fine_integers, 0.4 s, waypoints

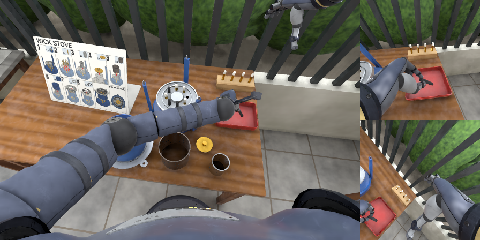R 600 -360 394, 0 0 -100, 99 13 0, 96, tips 15 -34 109, 21 126 110, 4 127 111, -13 128 107, -30 122 87. L 505 -277 131, 0 -53 -85, -100 0 0, 1, tips 15 -35 124, 16 -57 125, 7 -45 63, -10 -43 56, -22 -41 51. Base. Head -5 60. Camera 117 -6 737, 50 -4 -87, -9 -100 0
60031,-35962,39429,20696,23618,-21,9600,1462,-3363,10906,2108,12640,10981,378,12746,11093,-1279,12779,10677,-2984,12212,8702,50520,-27723,13070,19039,-19004,5448,71,1518,-3536,12423,1617,-5718,12527,651,-4498,6280,-969,-4315,5576,-2178,-4139,5100,0,0,0,-869,10473

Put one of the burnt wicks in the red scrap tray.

60031,-35982,39413,20699,23619,-22,9600,1475,-3353,10938,2107,12648,10918,387,12682,11137,-1274,12781,10673,-2997,12253,8688,51024,-27809,9488,19042,-19020,5437,18,1615,-4607,12033,1770,-4708,12196,644,-4448,6297,-979,-4339,5561,-2122,-4097,5146,0,1,0,-845,10449
